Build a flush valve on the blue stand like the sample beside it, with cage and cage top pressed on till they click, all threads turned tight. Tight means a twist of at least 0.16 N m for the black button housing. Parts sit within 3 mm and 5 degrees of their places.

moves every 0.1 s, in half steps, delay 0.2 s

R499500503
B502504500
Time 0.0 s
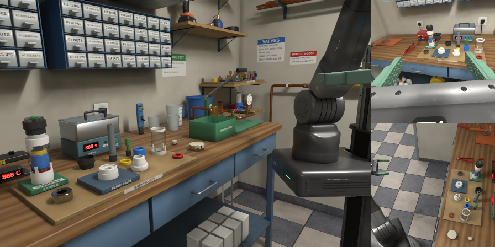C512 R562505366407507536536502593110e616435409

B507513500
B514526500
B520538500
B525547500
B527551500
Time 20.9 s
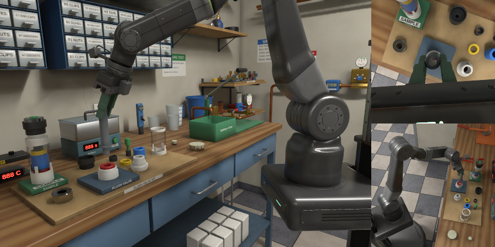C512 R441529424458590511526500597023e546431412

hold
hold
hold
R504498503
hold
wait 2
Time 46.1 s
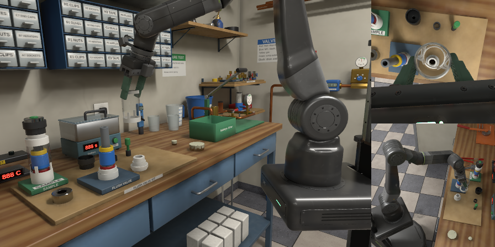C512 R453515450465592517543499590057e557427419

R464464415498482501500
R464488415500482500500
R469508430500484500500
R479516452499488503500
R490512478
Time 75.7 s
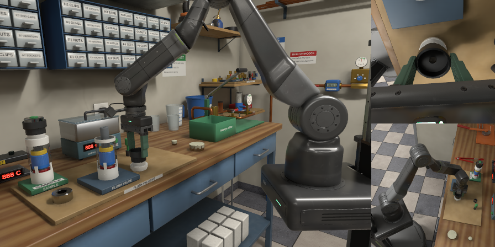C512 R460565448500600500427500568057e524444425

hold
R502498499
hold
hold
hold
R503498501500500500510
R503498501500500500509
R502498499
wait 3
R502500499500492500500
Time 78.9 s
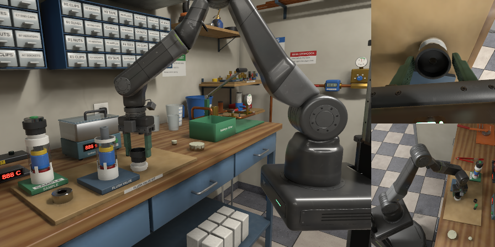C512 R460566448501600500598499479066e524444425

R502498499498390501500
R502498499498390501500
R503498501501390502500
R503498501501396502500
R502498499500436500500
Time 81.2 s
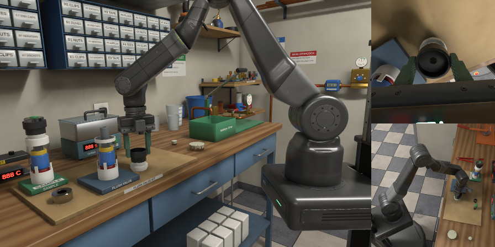C512 R460565448500600500596500527057e524444425

R502522499500612500500
R502524499500612500500
R503524501500612500500
R503526501500612500500
R503528501499612498500
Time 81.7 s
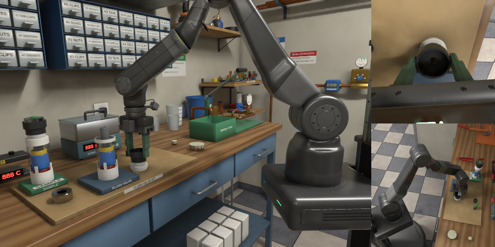C512 R460566448500600500571500430057e524444425

R502530499499612498500
R502530499499612498500
R503530501499612498500
R503532501499612498500
R503532501499612498500
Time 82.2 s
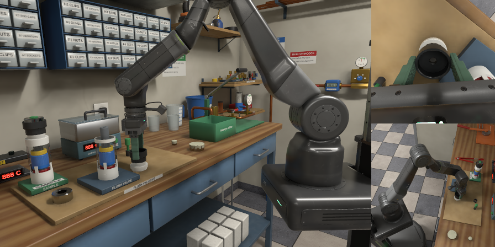C512 R460566448499600500475500403057e523445425

R502532499499612498500
R502530499499612498500
R502528499499612498500
R502526499499612498500
R503524501499614498500
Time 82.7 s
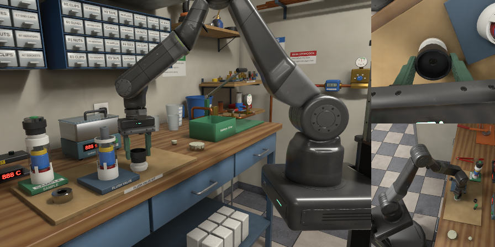C512 R460567448499600500404500472057e522445425

R504524500500614500500
R504524498500606500500
R504524498500568500500
R502524499500526500500
hold
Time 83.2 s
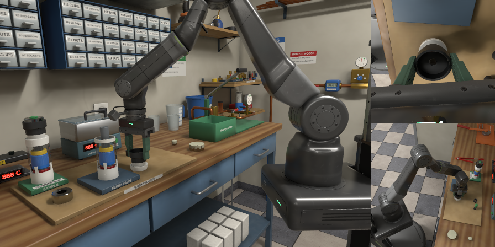C512 R460567448500600500423500564057e522445425

hold
R502516499
R502508499500502500510
R502506499500502500508
hold
hold
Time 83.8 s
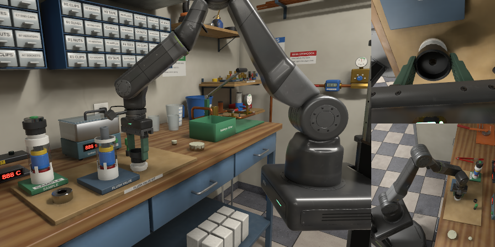C512 R460567448500600500426500568057e523445425

hold
R504488500
R502480499500492500500
R502484499500454500500
R502494499500412500500
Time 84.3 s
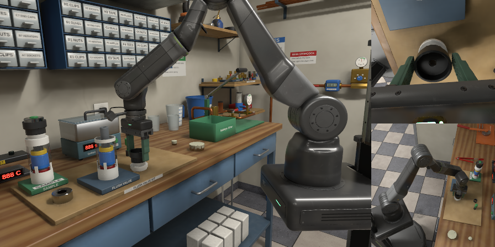C512 R460567448500600500426500567065e524444425

R502500499500394500500
R502500499500390500500
R502500499500390500500
R503498501500390500500
R503500501500390500500
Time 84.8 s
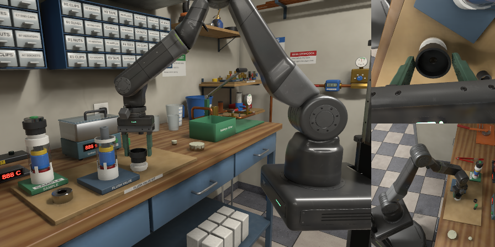C512 R460566448500600500402500478065e524444425

R502500499500398500500
R502500499500436500500
hold
hold
R502498499500500500481
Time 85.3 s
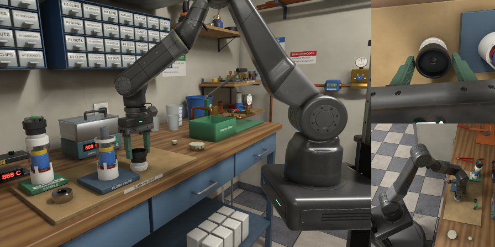C512 R460566448500600500440500420065e524444425

hold
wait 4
R502500499
R502508499
R502518499
R502528499
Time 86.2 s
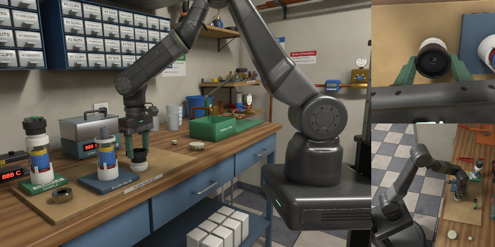C512 R460566448500600500440500420057e524444425

R502536499500508500500
R502538499500546500500
R502536499499590498500
R502530499497610499500
R504526498497614499500
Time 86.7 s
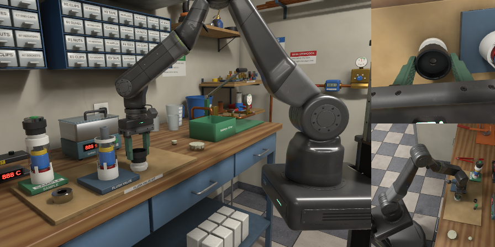C512 R460567448499600501423500436058e522445425

R504524498499614498500
R504522498500612500500
R504520500498614501500
R504520500498606501500
R504518498500566500500
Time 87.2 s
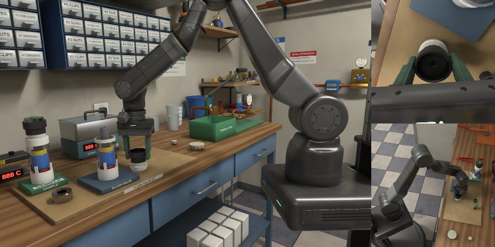C512 R460569448500600500406500533058e522446425

R502518499502526499500
hold
hold
R502512499
R502508499500502500510
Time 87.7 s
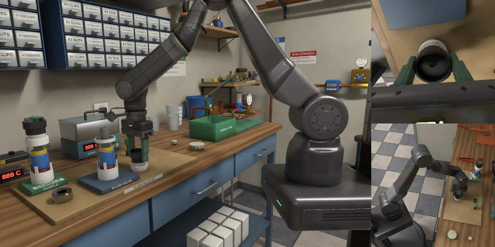C512 R460569448500600500426500567057e522446425

R502506499500502500508
hold
hold
R503498501500492500500
R503496501500454500500
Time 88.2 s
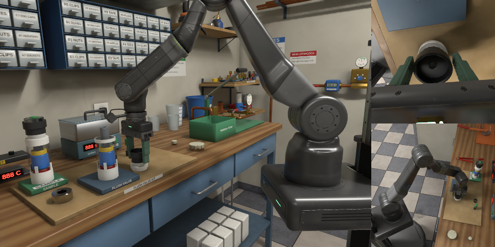C512 R460570448500600500427500568067e522446425

R502496499500412500500
R502496499500394500500
R502496499500390500500
R502496499500390500500
R502496499500390500500
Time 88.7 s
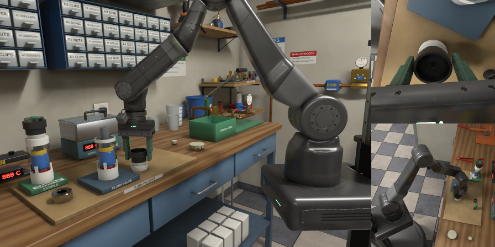C512 R460569448500600500400500499065e522446425

R502496499500390500500
R502496499500390500500
R502496499500390500500
R503496501500390500500
R503496501500390500500
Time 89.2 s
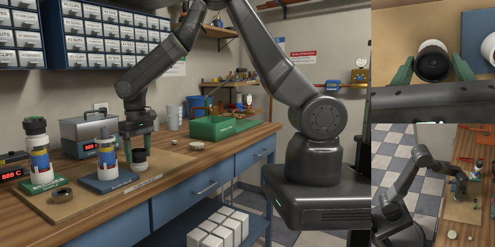C512 R460568448500600500451500413065e522445425

R502496499500390500500
R502496499500390500500
R502496499500390500500
R502496499500390500500
R502496499500390500500
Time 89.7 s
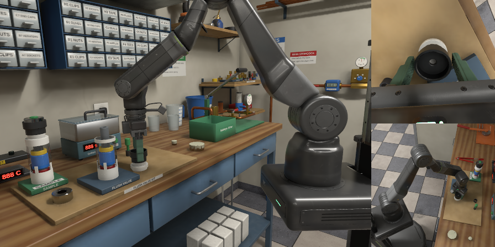C512 R460567448500600500550500414065e523445425

R502496499500390500500
R502496499500390500500
R503496501500390500500
R503496501500390500500
R502496499500390500500
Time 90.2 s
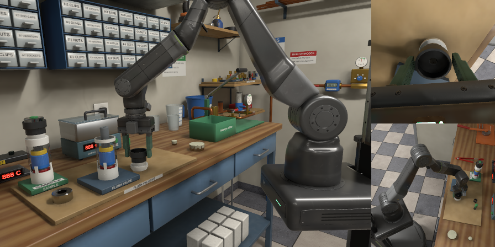C512 R460567448501600500600499500065e523445425

R500496500500390500500
R500496500498390501500
R502496499498398501500
R502496499501436502500
hold
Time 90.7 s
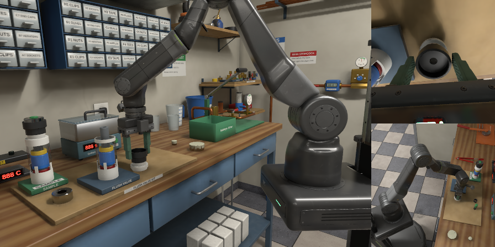C512 R460566448500600500552500585065e524444425

R502498499500496500500
R503500501500500500481
hold
R502498499
hold
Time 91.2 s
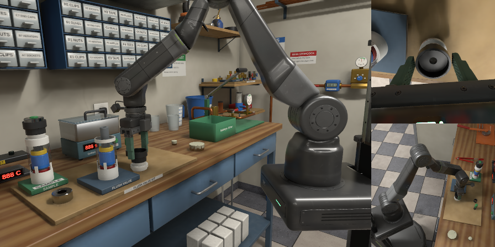C512 R460566449500600500543500590057e524444425

R502498499
R502504499
R502510499500508500500
R502512499500546500500
R502514499500588500500
R504514498498608501500
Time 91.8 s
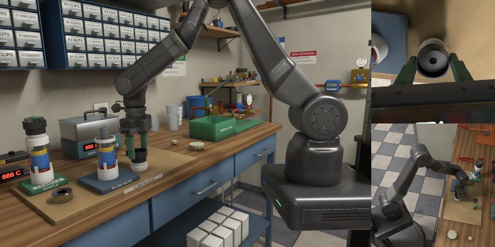C512 R460566448500600501556500583057e523444425

R504516500498612501500
R504516498499612498500
R504518498499612498500
R504518498500614500500
R504518500500614500500
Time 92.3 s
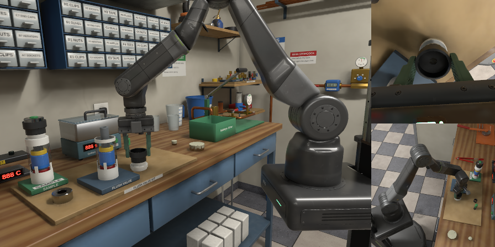C512 R460566448500600500600500496057e523445425

R504518498499612498500
R501520497497612499500
R502522499499614498500
R504522500499614498500
R505524497499614498500
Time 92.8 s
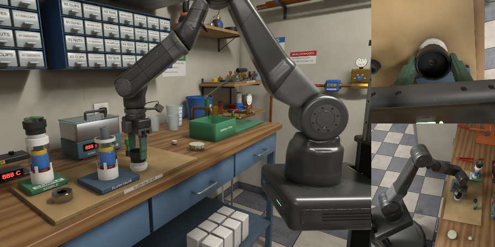C512 R459567449500600500547500412056e523445425

R505526497500614500500
R505528497499614498500
R504528498497614499500
R504530498497612499500
R505530497497614499500
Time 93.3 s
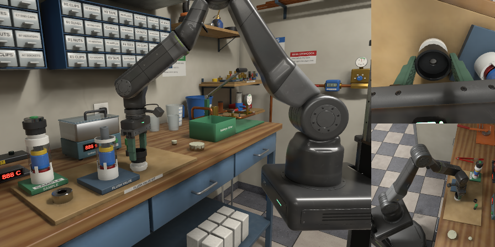C512 R459567449499600501447500415057e523445425

R505530497497614499500
R503528496499614498500
R503528496499614498500
R504528498500614500500
R504528498500614500500
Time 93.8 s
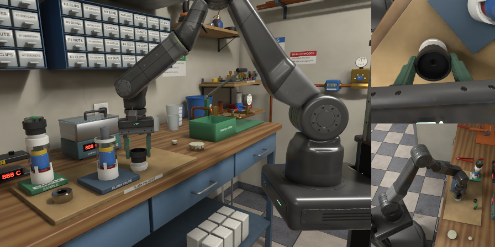C512 R460567449500600500400500503056e522445425

R501528497498606501500
R501528497500568500500
R501528497500526500500
R501528497
R501528497500504500500
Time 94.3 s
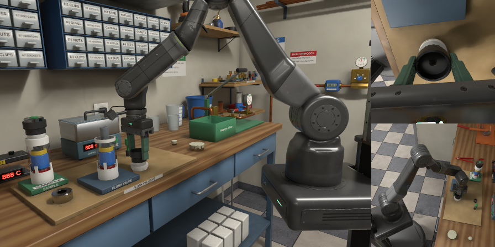C512 R460567449500600500425500567056e522445425

hold
R501526497
R501518497
R502510499500502500510
R502508499500502500509
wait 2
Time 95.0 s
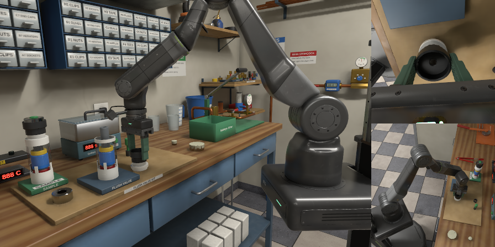C512 R460567449500600500426500567056e523445425

R502506499
hold
R502496499500492500500
R502498499500454500500
R502498499500414500500
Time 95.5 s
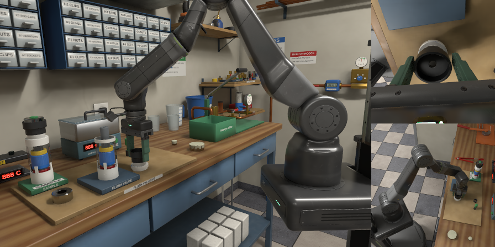C512 R460568449500600500426500567065e522445425

R502498499500394500500
R502496499500390500500
R502498499500390500500
R503498501500390500500
R503498501500390500500
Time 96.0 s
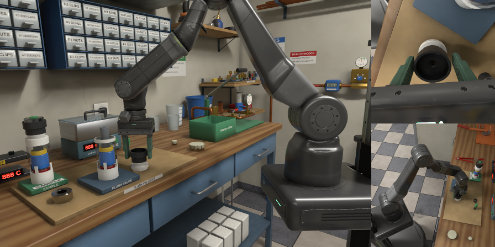C512 R460568448500600500401500489065e523445425

R502496499500390500500
R502496499500390500500
R502498499500390500500
R502498499500390500500
R502498499500390500500
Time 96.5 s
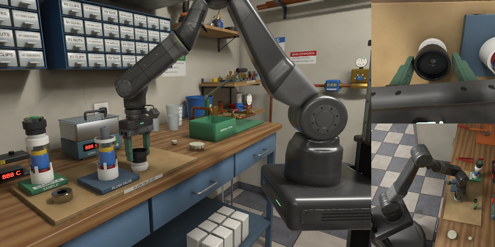C512 R460567449500600500470500405065e523445425

R502496499500390500500
R503496501500390500500
R503496501500390500500
R502498499500390500500
R502498499500390500500
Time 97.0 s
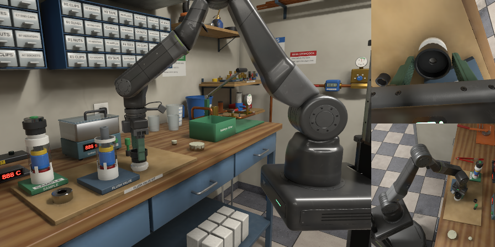C512 R460567449500600500559500419065e523444425

R502498499500390500500
R502496499500390500500
R502496499501390502500
R502496499501390502500
R502496499500390500500
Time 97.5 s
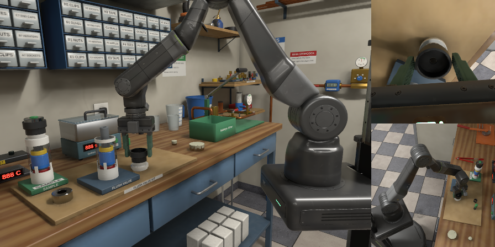C512 R460566448500600500599500510065e524444425

R500496500500390500500
R501498502500398500500
R503498501500436500500
R502498499500476500500
hold
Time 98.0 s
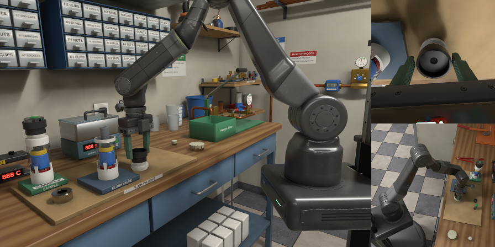C512 R460566449500600500547500588065e524444425

R502500499500502500481
hold
hold
hold
hold
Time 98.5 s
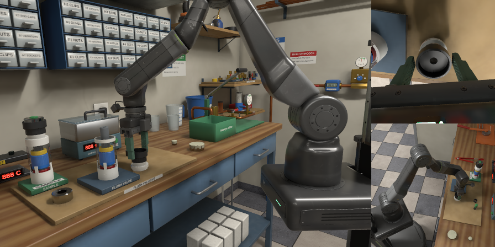C512 R460566449501600500544500590065e524444425

hold
hold
R502504499
R502510499500506500500
R502512499500546500500
R502514499500588500500
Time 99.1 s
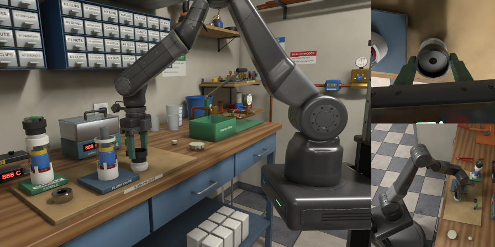C512 R460566449500600500545500589057e523444425

R502516499500608500500
R504516498500612500500
R504518500500614500500
R504518498500614500500
R504520498500612500500
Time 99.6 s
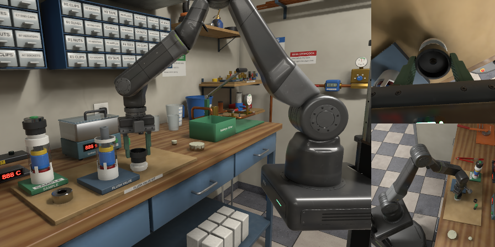C512 R460566449500600500600500506057e523445425

R502520499499612498500
R502522499499614498500
R504522498499614498500
R506522499499612498500
R504522500499612498500
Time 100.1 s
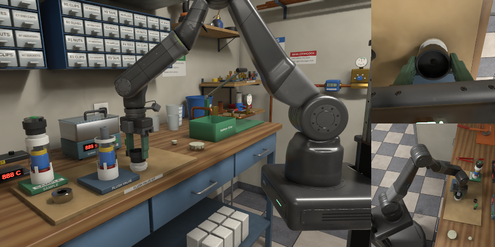C512 R459567449500600500564500423057e523445425

R504524498500614500500
R505524497499614498500
R504524498499614498500
R504524500499614498500
R504526500499614498500
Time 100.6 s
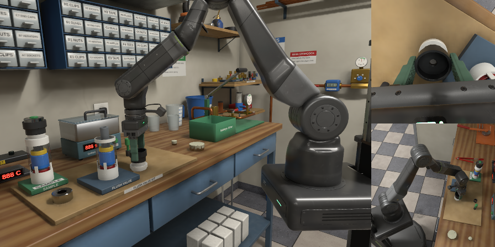C512 R460567449499600500466500406057e522445425

R504528500499612498500
R505528497499612498500
R504528495497614499500
R504528498498616501500
R503528496500614500500
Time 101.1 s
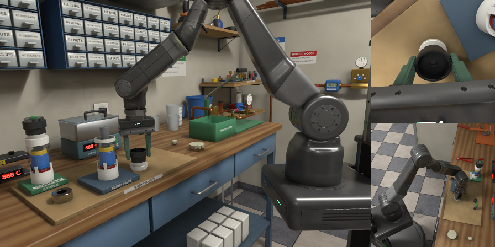C512 R460567449500600500402500482057e522445425

R500528496500614500500
R500528496498606501500
R502528499498568501500
hold
hold
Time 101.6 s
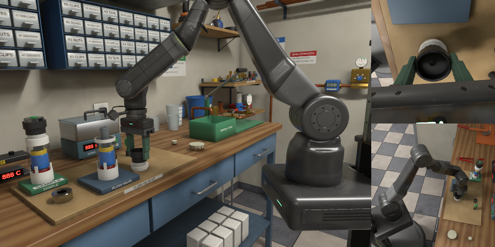C512 R460567449500600500425500566057e523445425

hold
R502518499
R502508499500504500510
R502506499500504500508
hold
hold
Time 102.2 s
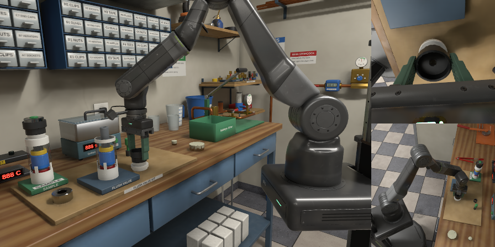C512 R460567449500600500426500568057e523445425

hold
hold
R502498499500492500500
R502498499500454500500
R502498499500412500500
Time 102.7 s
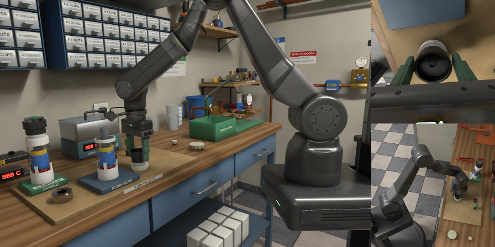C512 R460568449500600500426500568065e523445425

R502498499500394500500
R502496499500390500500
R503496501500390500500
R503498501500390500500
R502498499500390500500
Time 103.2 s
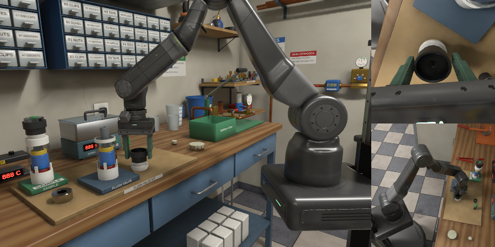C512 R460568449500600500401500488065e523445425

R502498499500390500500
R502496499500390500500
R502496499500390500500
R502498499500390500500
R502498499500390500500
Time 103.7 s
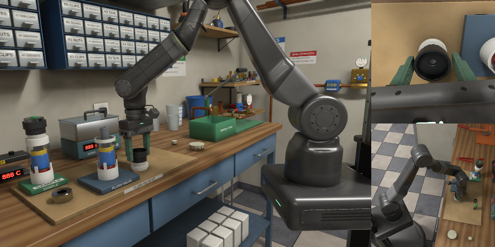C512 R460567449500600500460500408065e523445425

R502498499500390500500
R503496501500390500500
R503496501500390500500
R502496499500390500500
R502498499500390500500
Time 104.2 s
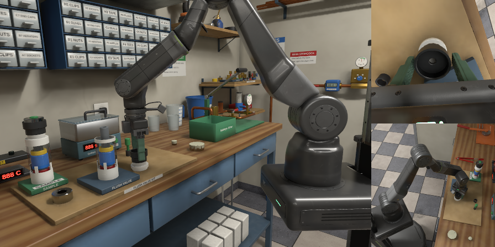C512 R460567449500600500559500419065e523445425

R502498499500390500500
R502496499500390500500
R502496499498390501500
R502496499498390501500
R501498502501390502500
